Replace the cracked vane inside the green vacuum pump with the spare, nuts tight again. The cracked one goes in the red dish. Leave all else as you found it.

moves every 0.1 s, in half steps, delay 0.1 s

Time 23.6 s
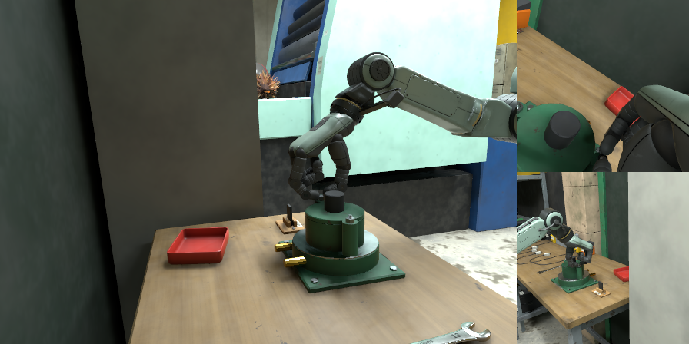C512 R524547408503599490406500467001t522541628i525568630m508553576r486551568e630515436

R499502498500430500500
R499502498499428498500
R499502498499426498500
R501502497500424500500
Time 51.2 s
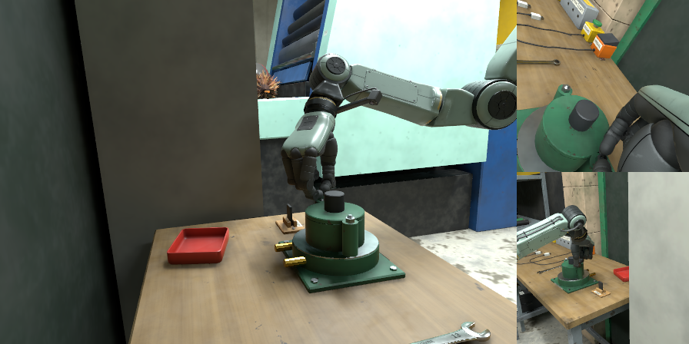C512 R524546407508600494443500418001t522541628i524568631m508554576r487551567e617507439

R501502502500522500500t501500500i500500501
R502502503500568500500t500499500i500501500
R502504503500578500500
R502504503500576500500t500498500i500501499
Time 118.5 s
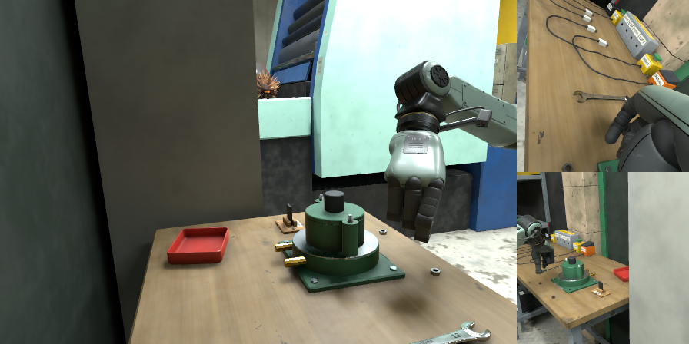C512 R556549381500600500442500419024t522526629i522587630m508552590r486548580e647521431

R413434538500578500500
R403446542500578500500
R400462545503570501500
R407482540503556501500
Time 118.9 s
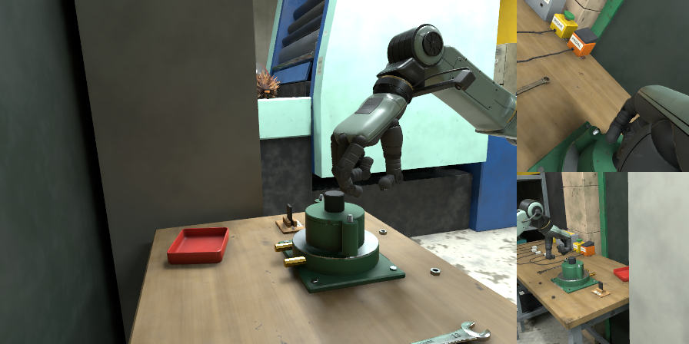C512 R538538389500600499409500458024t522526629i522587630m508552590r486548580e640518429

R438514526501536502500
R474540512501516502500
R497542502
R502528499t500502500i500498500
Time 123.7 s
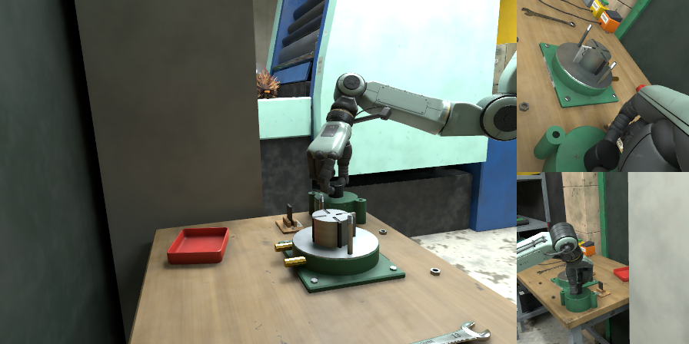C512 R539554447500600500437500422016t522532629i523580631m508554576r486552567e635516451

Rt500499499
Rt500499499i500500499
Rt500497500i500502499
Rt500492502i499507499m500499504r500498504
Rt500493500i499509499m500498508r500498506
Rt500497499i499505500m500498509r500499506
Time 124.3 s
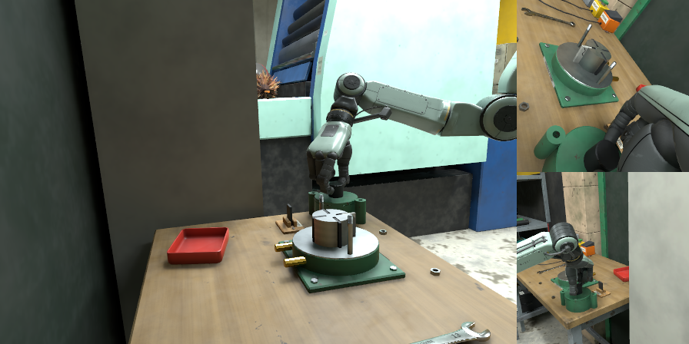C512 R539554447500600500437500422022t522527629i523583630m508553577r486552568e635516451

Rt500501499i500501500m500500507r500499507
Rm500501506r500499506
Ri500499500r500498505
Rr500499503
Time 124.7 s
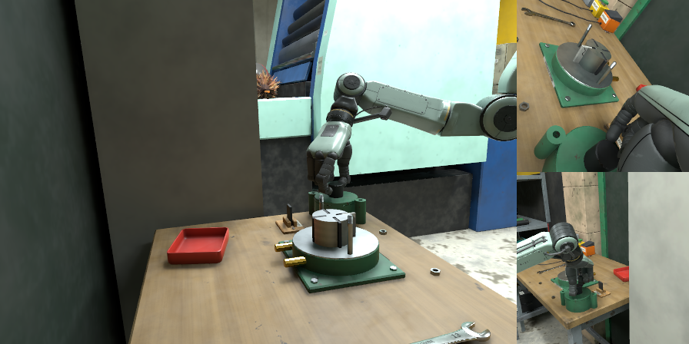C512 R539554447500600500437500422027t522524629i522588630m508552588r486549577e635516451

hold
R500496500t500502500i500499500
R500476500t500506500i500495500
R501456494500496500500t500509500i501492501
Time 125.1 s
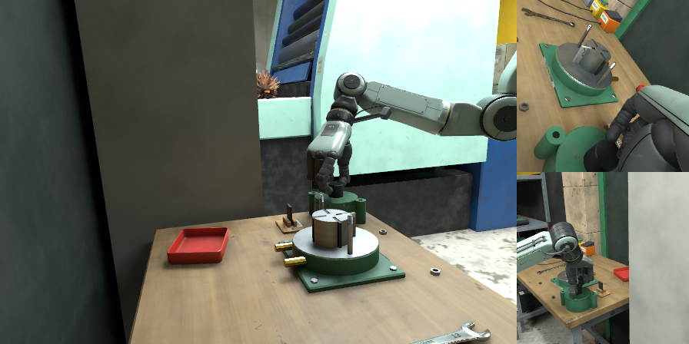C512 R539552447500600500437500422024t522527629i522586630m508553589r486548580e634516451

R498448465500484500500t500511500i501490501
R497450430500470500500i501490500
R495466405500456500500t500506500i501495500
R494482393500448500500t500500499
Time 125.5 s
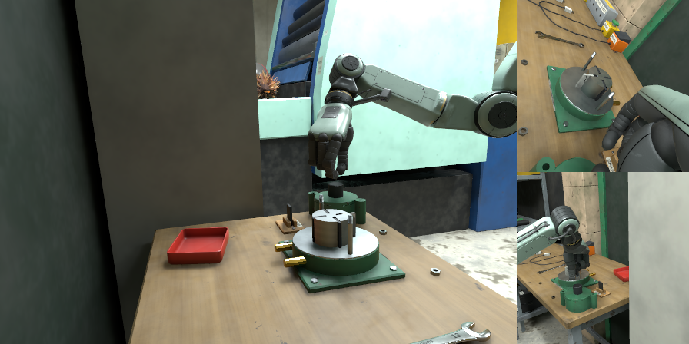C512 R538543436499600500451500413008t522537629i524575631m508553589r486548580e630514450

R495494391499444498500t500495499i500497499m500500499r500500499
R493498392499444498500t500495500i500498500m500500501r500500501
R494504396499446498500t500501500r500500501
R494510401500452500500t500504500r500500501
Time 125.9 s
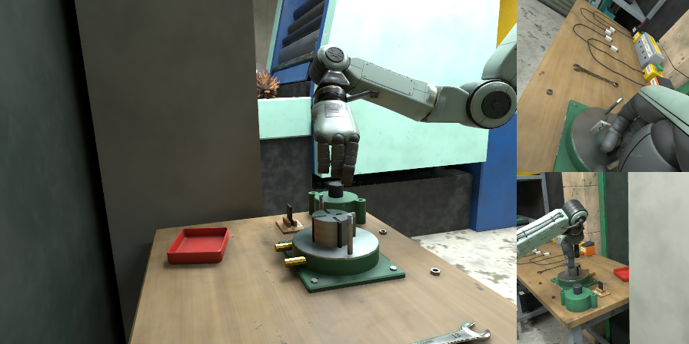C512 R537541412500600500491500400010t522534629i524573631m508553589r486548580e618508442

R496520414498462501500t500505500
R497530430498472501500t500501499i500499499r500500499
R498536461498484501500t501502499i501496498m500500497r500500497
R499536488498494501500t500501500i500501500m499500500r500500499
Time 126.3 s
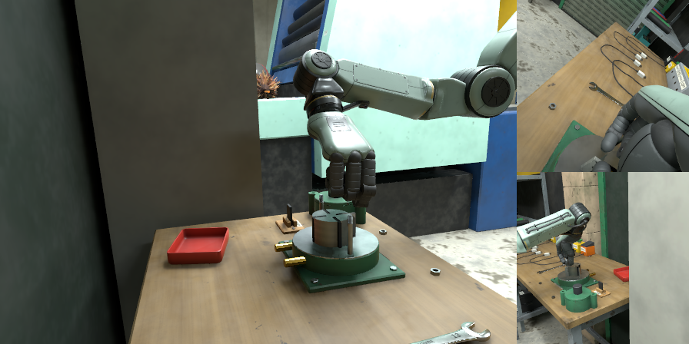C512 R536547395500600501519501402005t522538628i524573630m508553590r486549580e610501433

R501528502i500499500m499500500
R501518502r500500502
R500508500t500503500i500496500r500500501
R500504500t500505500i500496500
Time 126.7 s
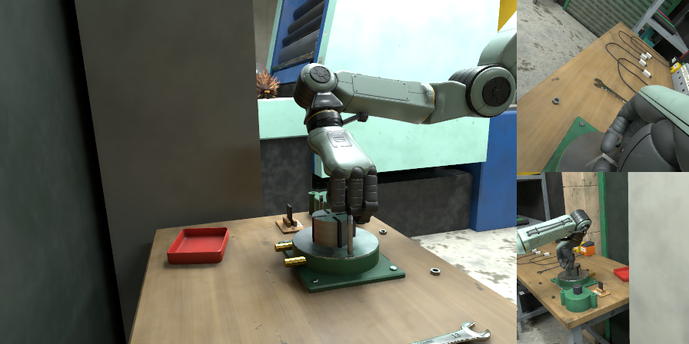C512 R536552394500600500520500402003t522540628i524571630m507552589r486548580e610501432

Ri501496500
Rt500504500i501495500
Rt500503500
Rt500503500i500495500
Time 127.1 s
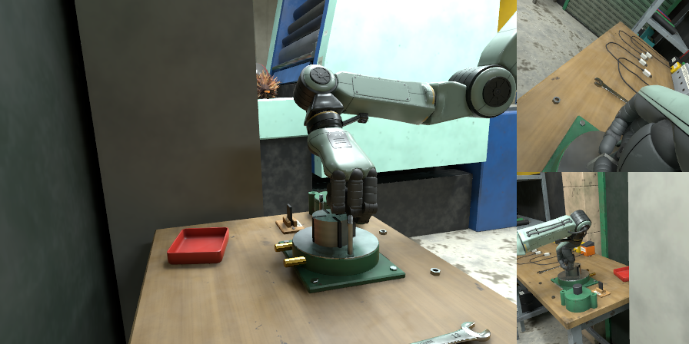C512 R536553394500600500520500402000t522544629i525566631m507552589r486548580e610501432

R500498500t500500499i500499499
R500492500t500503497i500497497m501500497r500500497
R500484500t501506496i501494496m501500496r500500496
R500468500
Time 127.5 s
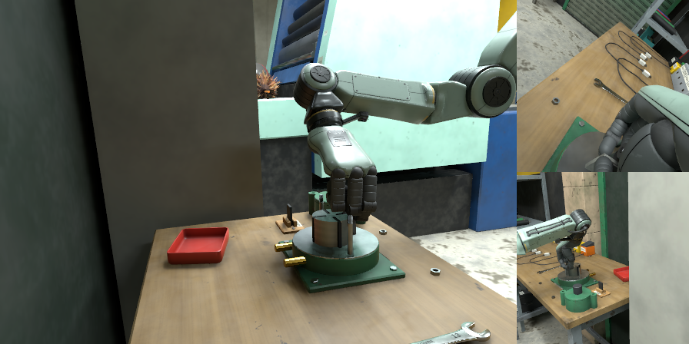C512 R536551394499600500520500402000t522545628i525565630m508553587r486549577e610501432

R500456500t501506497m500500496r500500497
R498450501i501494497m500500496r500500497
R492448503499506498500m500500496r500500497
R461444509496524501500t501506498m500500496r500501497
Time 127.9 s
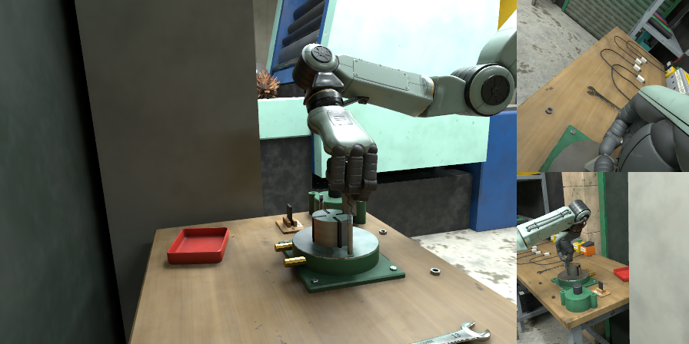C512 R535542394499600500519500402000t522545628i525565630m508553582r486549574e609501432

R426444515492542506500m500500496r500501497
R406456517487554509500
R398472517485562510500m500501497r500501497
R397482518486568512500
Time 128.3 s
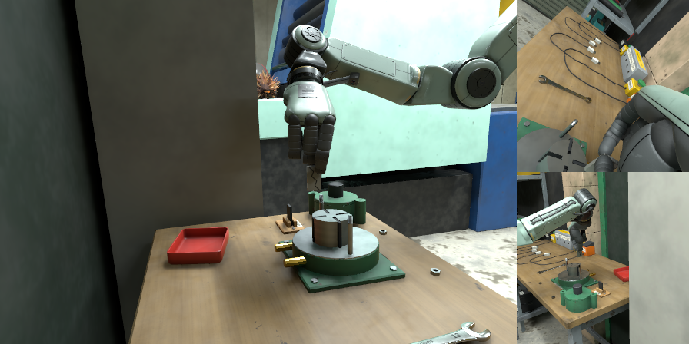C512 R518531397494600493485493401000t522545628i525565630m508553578r486550571e605497436

R397486518484572513500
R401490517483572514500m500501499r500501498
R403492516486572514500
R402494515486570514500
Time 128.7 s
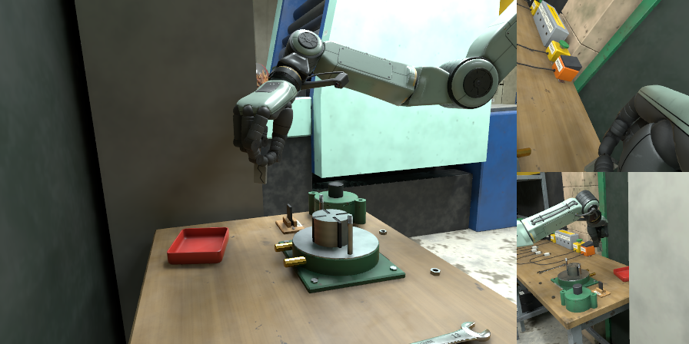C512 R493528402480597489433478429000t522545628i525565630m508554576r486551567e605497437

R401494513486568514500
R407494511489560512500
R414494511491552511500
R426496511492540510500
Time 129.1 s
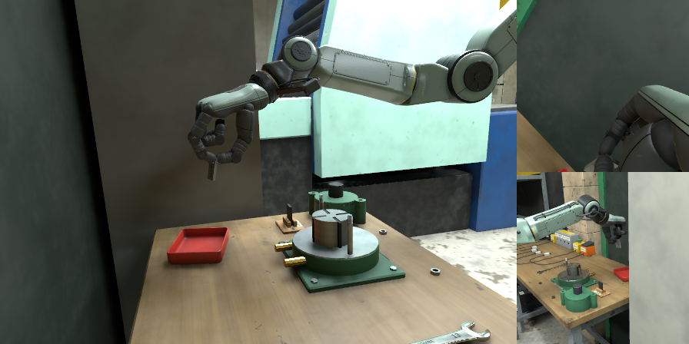C512 R474526405470595490412468464000t522545628i525565630m508555576r486551567e602494434

R440496506496530508500
R453496505497522507500
R466498503499514506500
R482502502
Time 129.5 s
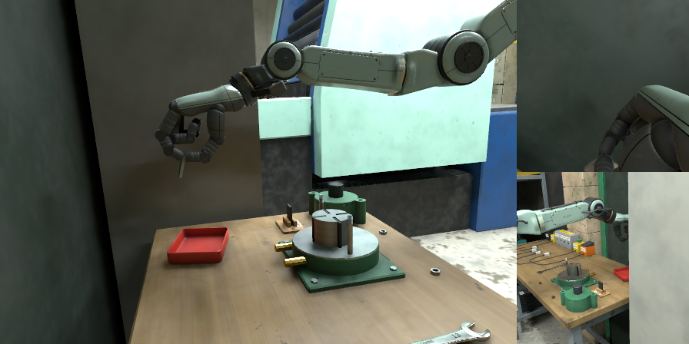C512 R461525407464593493408463484000t522545628i525565630m508555576r486551567e594485431

R494500499501502502500
hold
R502500499
hold
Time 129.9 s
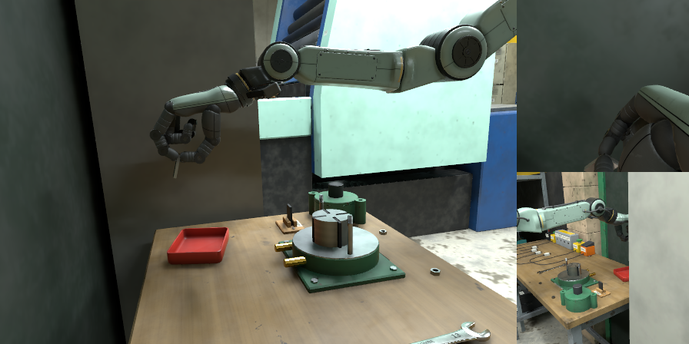C512 R459525407463593494408462486000t522545628i525565630m508555576r486551567e593483430

hold
R500504500
R500514500e500512500
R500528500e500530500
R500542500e500540500
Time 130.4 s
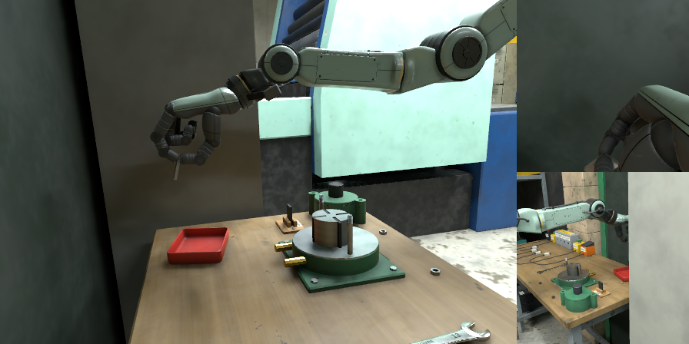C512 R459527407463593494408462486000t522545628i525565630m508555576r486551567e593486430

R500552500e500540500
R500546500e500538500
R500538500e500538500
R500534500e500540500
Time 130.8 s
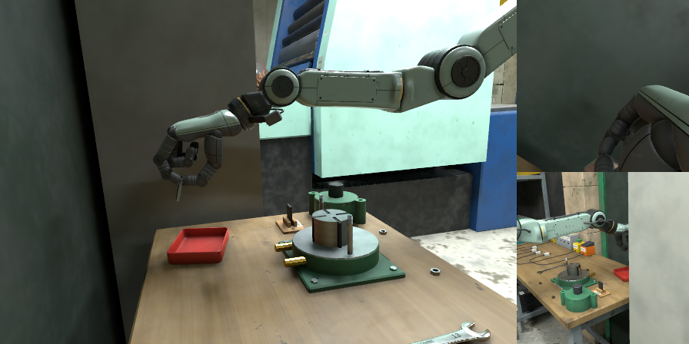C512 R459538407463593494409462486000t522545628i525565630m508555576r486551567e593495430

R502540499e500540500
R500538500e500538500
R500538500e500538500
R500536500e500538500
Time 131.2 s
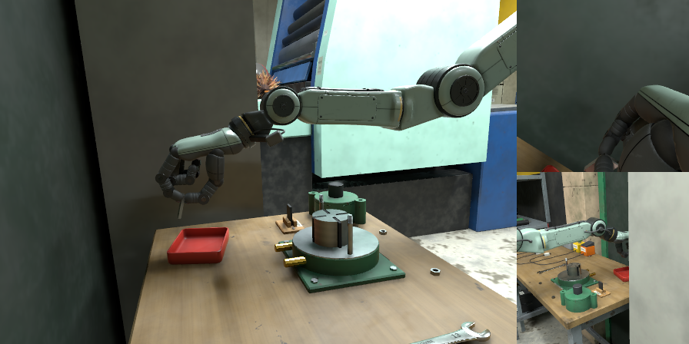C512 R459545407463593494408462486000t522545628i525565630m508555576r486551567e593501430

R500534500e500538500
R500522500e500538500
R500508500
hold
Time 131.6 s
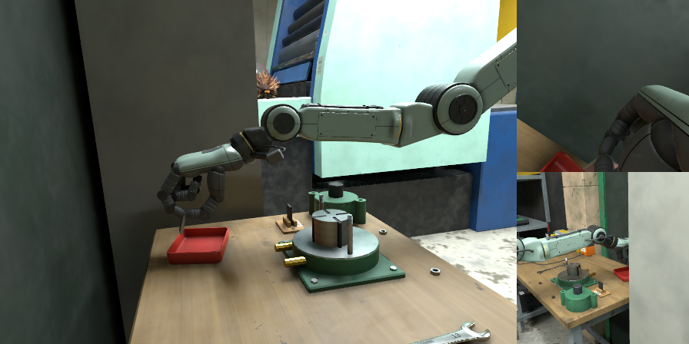C512 R459553407463593494408462486000t522545628i525565630m508555576r486551567e593511430

hold
hold
hold
R500522500
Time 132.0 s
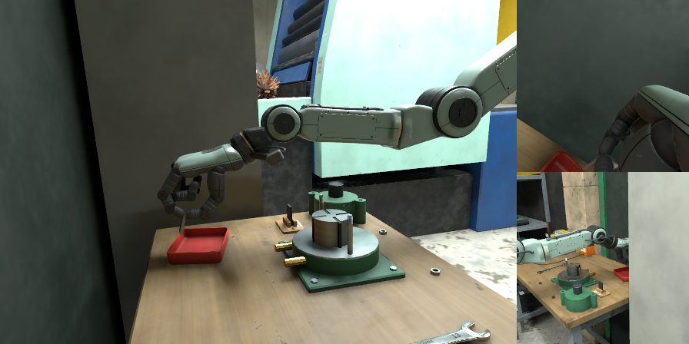C512 R459552407463593494409462486000t522545628i525565630m508555576r486551567e593510430

R500540500
R500540500500502500500
R500530500
R502520499
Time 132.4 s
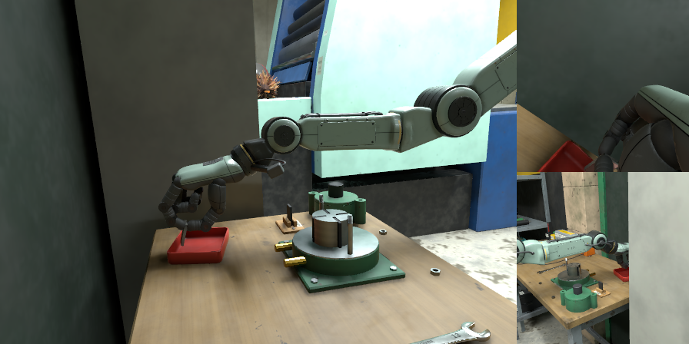C512 R459560407463593494408462487000t522545628i525565630m508555576r486551567e592509430

R500510500t501504498i501495497
R500504500t500501499i500498499
R501502502t500499500i500501500
hold
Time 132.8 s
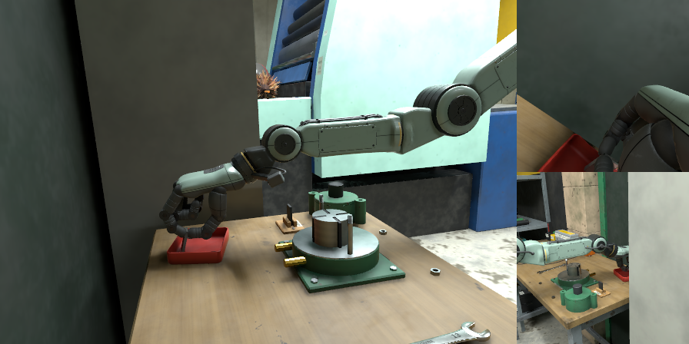C512 R459562407463593494408462487000t522545628i525565630m508555576r486551567e592509430

Rt500499500i500501500
Rt500499500i500501500
Rt500497500i499503500
Rt501492500i499509500m500499504r500499504
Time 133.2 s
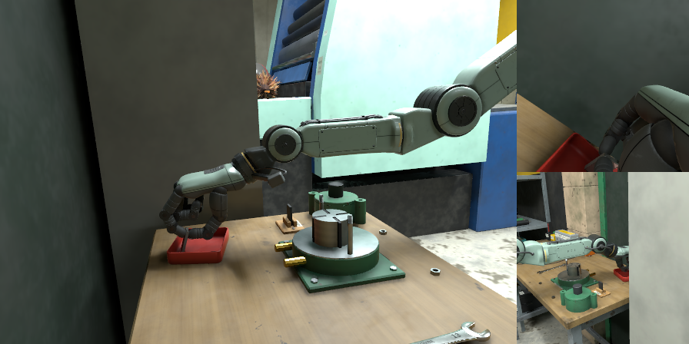C512 R459562407463593495408462487000t522544628i525566630m508555576r486551567e592510430

Rt500492501i499509500m500498508r500497507
Rt500495501m500498509r500498509
Rt500499501m500499508r500499507
Rm499500506r500500505
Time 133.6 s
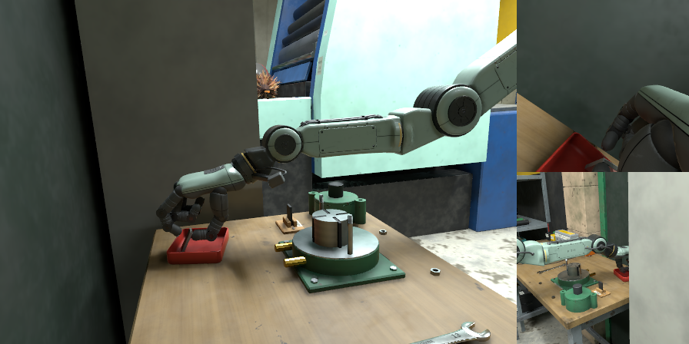C512 R459562408463593495408462487009t522536628i524576630m508552583r486549574e592509430

Rr500500503
hold
Rm500500501r500500501
hold
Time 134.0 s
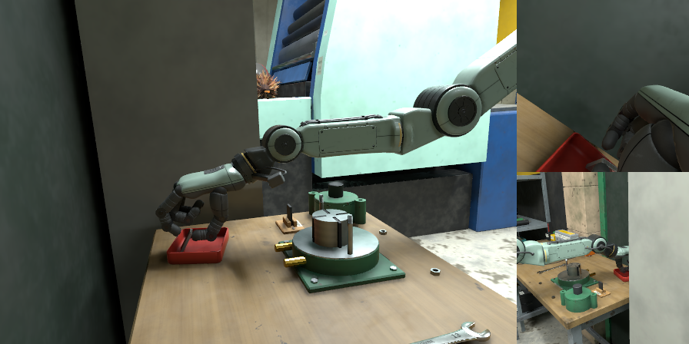C512 R459562408463593495408462487009t522536629i524576630m508552589r486549579e592509430

hold
hold
R500490500e497488499
R500476500e497472499
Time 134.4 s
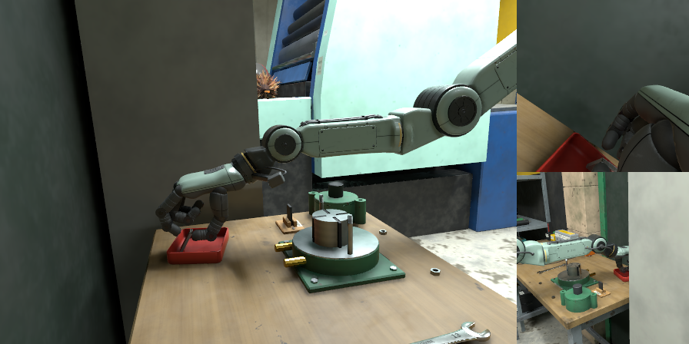C512 R459562408463593495408462487009t522536629i524576630m508552589r486549579e592509430

R500462500e497460499
R500452500e498456501
R500444500e500458500
R500448500e500458500
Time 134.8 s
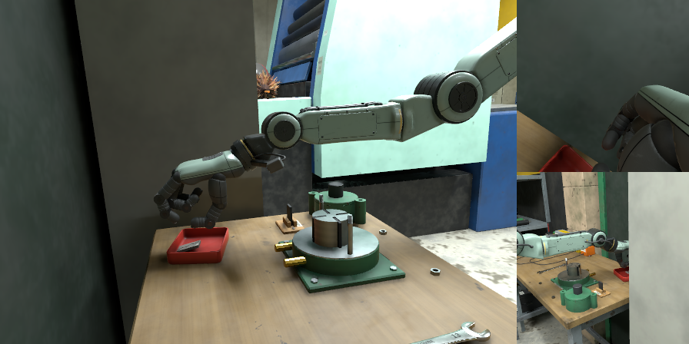C512 R459552407463593494408462487009t522536629i524576630m508552589r486549579e592499430

R502456499e500458500
R502460499e500456500
R500460500e498454501
R500456500e498454501
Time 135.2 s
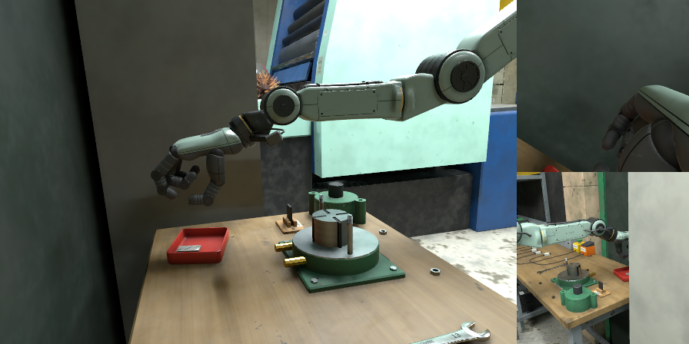C512 R459543407463593495408462487009t522536629i524576630m508552589r486549579e592492430

R500458500e498454501
R500472500e497456499
R500488500
hold
